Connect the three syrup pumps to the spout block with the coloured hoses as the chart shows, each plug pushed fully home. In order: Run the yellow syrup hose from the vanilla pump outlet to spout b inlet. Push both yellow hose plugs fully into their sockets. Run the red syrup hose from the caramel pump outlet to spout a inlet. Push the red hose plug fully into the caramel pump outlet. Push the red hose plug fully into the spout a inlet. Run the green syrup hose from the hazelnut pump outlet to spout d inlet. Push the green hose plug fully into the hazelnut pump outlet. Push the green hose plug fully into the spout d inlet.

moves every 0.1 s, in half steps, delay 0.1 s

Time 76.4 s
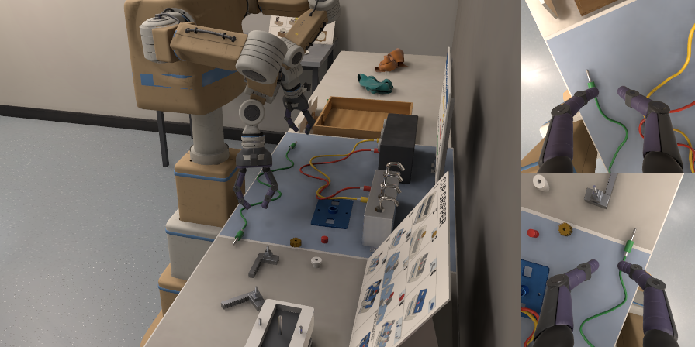C527 R491675549499594467400502509028t500478646i500522647e498575533 L530675675518595526584499445028t500522646i500478647e548575679

R458530481497526503500 L473530513502474501500
R474528490499516504500 L483524507502484501500
R487520494498508501500 L493518504
R494510498 L497508503
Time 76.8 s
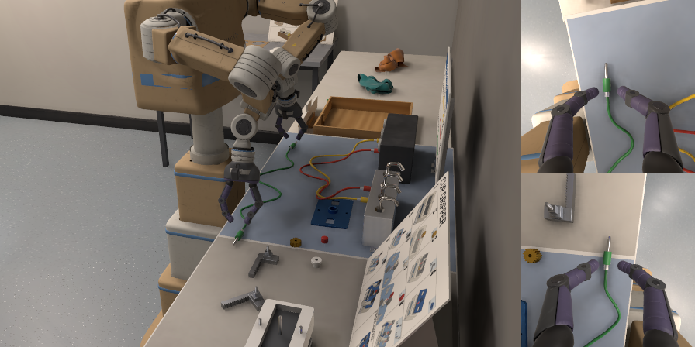C527 R483682544491593466403500526028t500478646i500522647e495581531 L525682677513594530591500459028t500522646i500478647e547581678

R497500503500500500500 L497500503498500501500
hold
L499498502
hold
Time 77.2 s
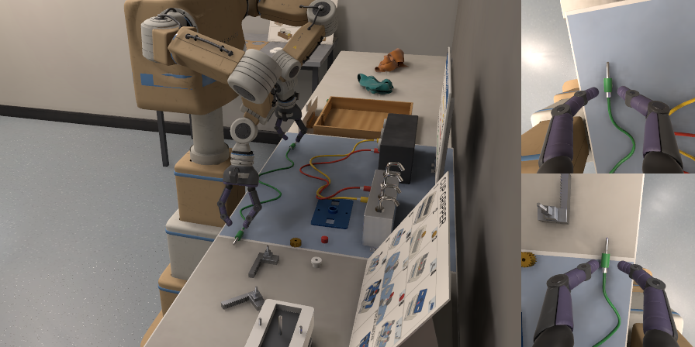C527 R482682544490593465403500526028t500478646i500522647e495582531 L525683677513595530591501459028t500522646i500478647e547582679

hold
R501498504 L499498504
R502498507
R501498504
hold
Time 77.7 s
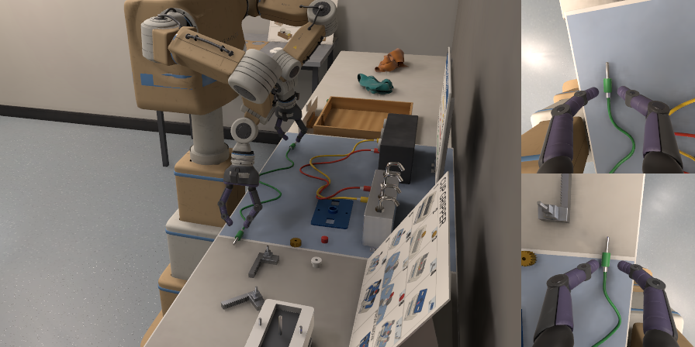C527 R483683545490593466403500526028t500478646i500522647e495582531 L525683677513595530591501459028t500522646i500478647e548582679

L499498502
hold
R499502502500502500500t500502499i500497499 L499502504t500498500i500504499
R502512499500508500500t500506498i500491497 L500512508501502498500t500494498i500509497
R503520497500510500500t500502499i500496499 L499522510501504498500t500498500i500504499
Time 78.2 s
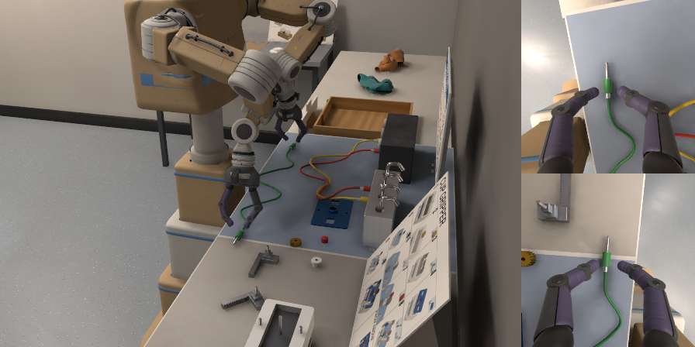C527 R483684544489593466404500529023t500480645i500520646e495583531 L525684678513595530591500459023t500521646i500481646e547583679

R502526499501506498500t500506498i500491497 L498528508i500499500
R500526500501504498500t500497502i500504502 L498526506t500502501
R498518501i500504502 L499518504i500497501
R497508503500500500500 L499510502i500498501
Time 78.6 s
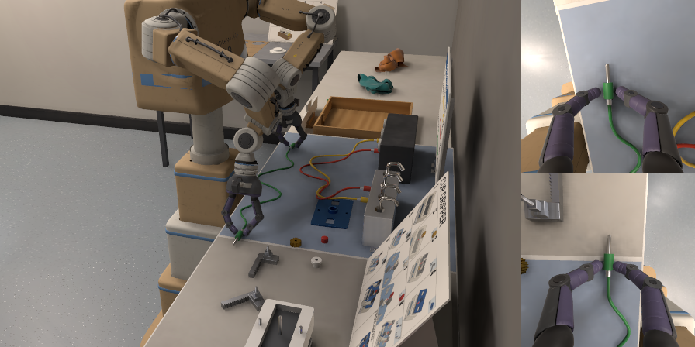C527 R484690544488594467405500532020t500481646i500518646e494587530 L525690679514594530591500458023t500520646i500481646e547587680

Rt500499500
hold
Rt500504500i500496500 Lt500496500i500504500
R499500502
Ri500495500
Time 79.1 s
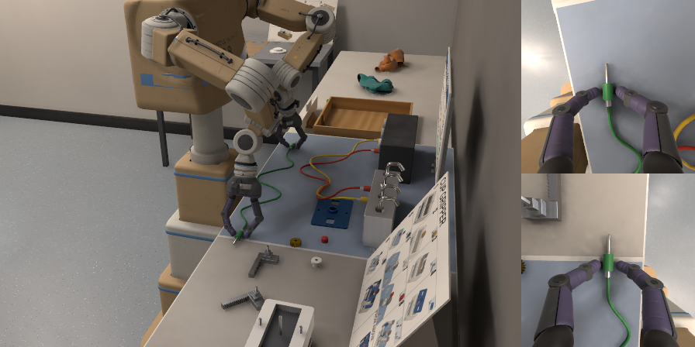C527 R484690544489593466405500532021t500481646i500519647e494587531 L525690679514594530591500458022t500519646i500481646e547588680

Rt500505500i500495500 Lt500496500i500504500
Rt500505500i500495500 Lt500496500i500504500
Rt500505500i500495500 Lt500496500i500504500
Rt500501500i500499500 Lt500495500i500504500
Rt500513494i500481491 Lt500495498i500508497
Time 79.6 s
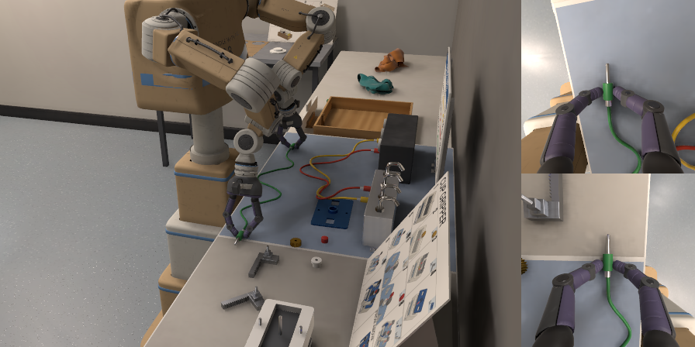C527 R484690544489594466405500532013t500484647i500514647e494587530 L525690679514594530591500458014t500515646i500485647e547588680

Rt500527485i500464477 Lt500481491i500527486
Rt500536476i500453462 L495502503500500500500t500470481i500543470
Rt500534478i500454464 Lt500466478i500546464
Lt500466478i500546464
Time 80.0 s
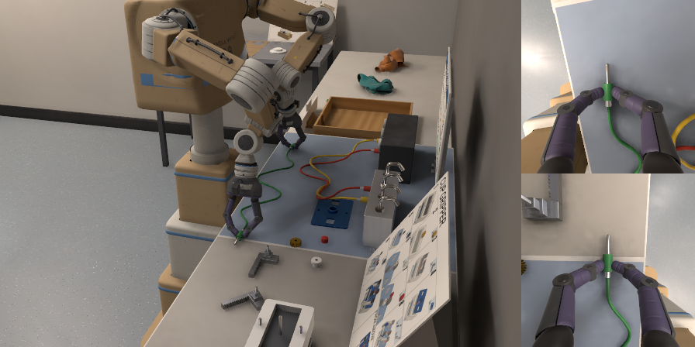C527 R484690544489594466405500532008t500487645i500512646e494587530 L525690679514594530591499458009t500513645i500488646e546588679

Lt500467479
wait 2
R501482504 L501482498
R507464504500496500500 L504462495500502500500
R514440502500484500500t500528484i500459471 L509440490498514499500t500472483i500541471
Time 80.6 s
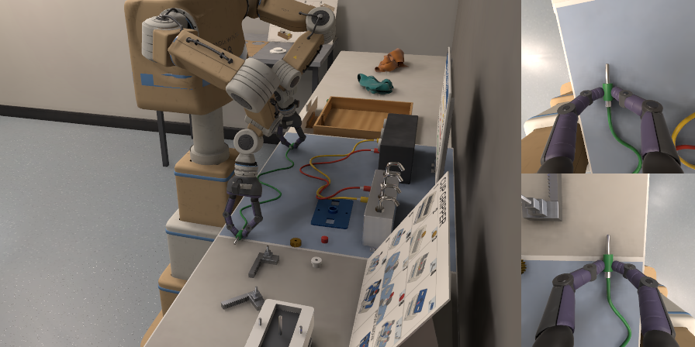C527 R485688544489594467405500531008t500487645i500512646e494584530 L525688678514594530591500458008t500512645i500488646e547585679

R518422501500474500500t500523489i500465479e509434499 L515422486496526499500t500477488i500535479
R520416502500468500500t500517492i500473485e507428504 L517416484496530499500t500483492i500527486e503408490
R522416505499464502500t500520490i500469482e503426503 L517416484496532499500t500480490i500531482e495394490
R522418503499464502500t500524487i500465478e500416506 L515416484496532499500t500476487i500535478
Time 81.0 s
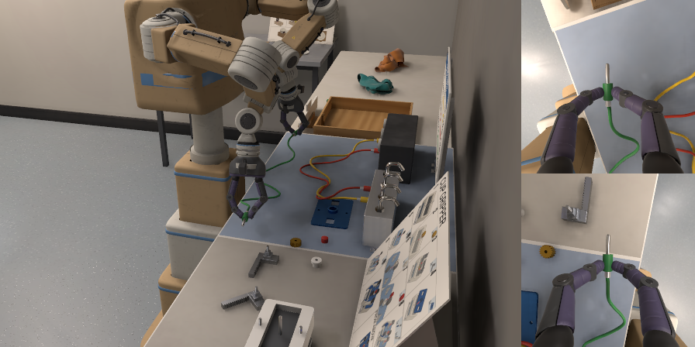C527 R489672544496594466401500511009t500486645i500512646e495569530 L529671675520595523581497441009t500513645i500487646e547566677

R524418503500464500500t500528484i500461473e493410508 L517416480494532498500t500473484i500539473
R530420505500464500500t500527485i500462474e481418500 L524420476494532498500t500470482i500543469
R541424504499464502500i500461473e473430494 L532426470496532499500t500467479i500546464
R551434503499466502500t500530482i500457469 L539438462496530499500
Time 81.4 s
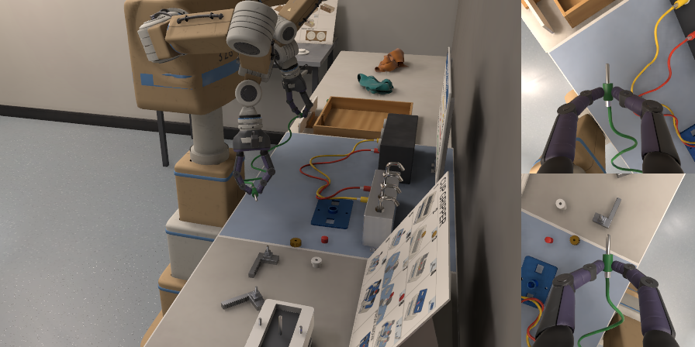C527 R496654544506594466401500484008t500487645i500512646e492551530 L534654669526596514564494423008t500512645i500488646e546548683

R561444504500466500500i500458469 L546448453494530498500t500469481i500544468
R570456505500464500500t500525487i500464477 L552460447494532498500t500474485i500538475
R574472504500466500500t500519491i500472484 L554474446494532498500t500478489i500533481
R579484503501466498500t500517492i500474486 L557484442494532498500t500482491i500529484
